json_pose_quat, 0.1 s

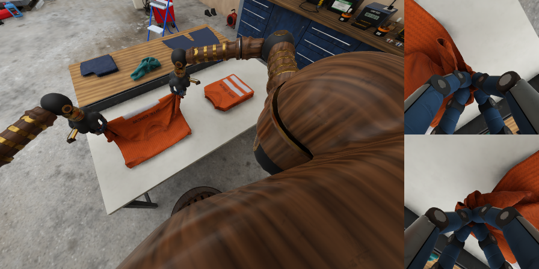R 753 -303 185, 28 0 -96, 0 100 0, 3, tips 0 -10 179, 12 0 179, -1 13 179, -15 2 179. L 753 216 184, 28 0 -96, 0 100 1, 6, tips 0 12 180, 12 0 181, 1 -14 181, -14 0 181. Base. Head -34 60. Camera 93 -37 837, 40 -28 -87, -56 -83 0
{"right": {"position": [0.753, -0.303, 0.185], "rotation": [0.141, -0.003, 0.990, 0.000], "gripper": 0.003, "thumb": [0.000, -0.010, 0.179], "index": [0.012, 0.000, 0.179], "middle": [-0.001, 0.013, 0.179], "ring": [-0.015, 0.002, 0.179]}, "left": {"position": [0.753, 0.216, 0.184], "rotation": [0.140, 0.002, 0.990, 0.003], "gripper": 0.006, "thumb": [0.000, 0.012, 0.180], "index": [0.012, 0.000, 0.181], "middle": [0.001, -0.014, 0.181], "ring": [-0.014, 0.000, 0.181]}, "base": [0.000, 0.000, 0.000], "head": [-0.593, 1.056]}

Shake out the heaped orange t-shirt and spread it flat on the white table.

{"right": {"position": [0.777, -0.304, 0.162], "rotation": [0.156, 0.002, 0.988, -0.001], "gripper": 0.000, "thumb": [0.000, 0.021, 0.156], "index": [-0.031, 0.000, 0.143], "middle": [0.000, -0.028, 0.145], "ring": [0.028, 0.000, 0.144]}, "left": {"position": [0.777, 0.216, 0.161], "rotation": [0.155, -0.001, 0.988, 0.002], "gripper": 0.000, "thumb": [0.000, -0.020, 0.156], "index": [-0.035, 0.000, 0.140], "middle": [0.000, 0.035, 0.141], "ring": [0.034, 0.000, 0.141]}}
